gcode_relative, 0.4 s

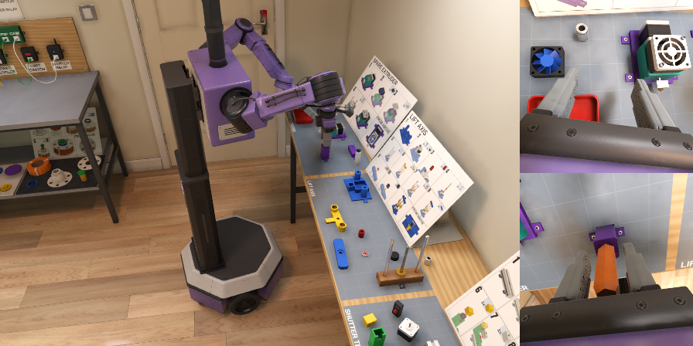R 439 -125 91, 0 0 -100, -20 -98 0, 44. L 497 125 71, 62 -27 -73, -40 -92 0, 70. Base. Camera -204 -1418 1119, 20 74 -64, 95 -30 -5

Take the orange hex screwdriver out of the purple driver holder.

T1 G91 G1 X0.0 Y0.0 Z0.0 A0.0 B0.0 C0.0 S0.0
